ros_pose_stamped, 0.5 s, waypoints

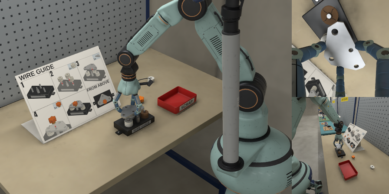R 427 162 99, 1 0 -100, -40 91 0, 64, tips 0 -40 146, 36 20 146, -34 19 146. Base. Camera -558 1183 1046, 56 -64 -53, -76 -66 -1
pose: {position: {x: 0.4272, y: 0.1620, z: 0.0986}, orientation: {x: -0.206, y: 0.978, z: 0.001, w: 0.003}}
gripper: {position: 0.0639}
thumb: {thumb_x: 0.0000, thumb_y: -0.0396, thumb_z: 0.1462}
index: {index_x: 0.0357, index_y: 0.0198, index_z: 0.1462}
middle: {middle_x: -0.0344, middle_y: 0.0194, middle_z: 0.1461}
base: {forward: 0.0000, left: 0.0000, turn_left: 0.000}

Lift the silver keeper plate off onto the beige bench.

pose: {position: {x: 0.4446, y: 0.3107, z: 0.0580}, orientation: {x: -0.207, y: 0.978, z: 0.001, w: 0.002}}
gripper: {position: 0.0490}
thumb: {thumb_x: 0.0000, thumb_y: -0.0225, thumb_z: 0.1416}
index: {index_x: 0.0128, index_y: 0.0073, index_z: 0.1385}
middle: {middle_x: -0.0128, middle_y: 0.0084, middle_z: 0.1384}
